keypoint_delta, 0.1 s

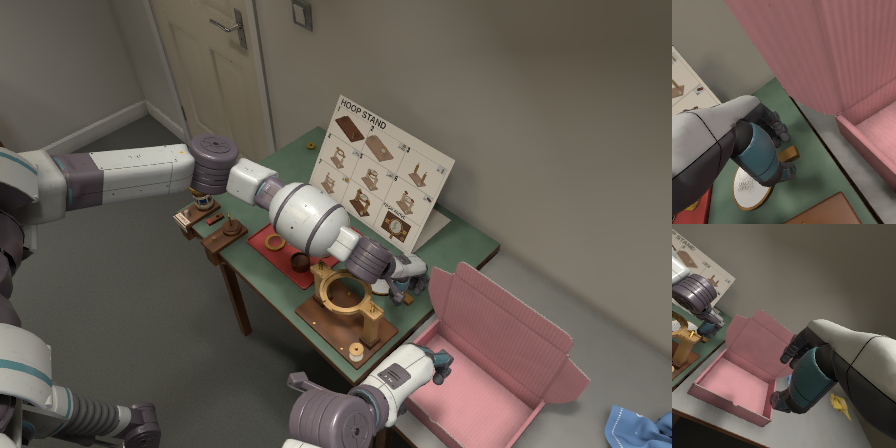R 111 841 369, 31 94 15, 70 -33 64, 56, tips 21 20 153, 30 96 155, 6 96 154. L 151 1132 754, 1 100 0, -76 0 -65, 38, tips 22 -29 153, 33 -87 154, 9 -87 155. Base. Camera 1164, -2 75 66, 100 3 0

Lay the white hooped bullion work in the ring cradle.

R500500500504499502497502497t500500500i500500500m500500500 L500507500503500503497500497t500500500i500499500m500500500
